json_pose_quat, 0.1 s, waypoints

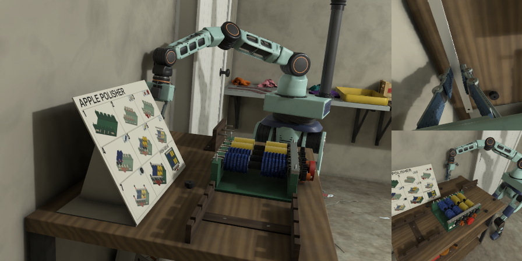R 641 -358 52, 15 -2 -99, -22 97 -6, 20. Base. Camera 1817 385 400, -88 -42 -23, -45 89 7
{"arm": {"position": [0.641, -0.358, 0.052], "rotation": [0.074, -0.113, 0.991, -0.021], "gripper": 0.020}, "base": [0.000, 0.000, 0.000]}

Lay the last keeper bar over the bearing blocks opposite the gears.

{"arm": {"position": [0.623, -0.290, 0.086], "rotation": [0.071, -0.118, 0.990, -0.019], "gripper": 0.012}}
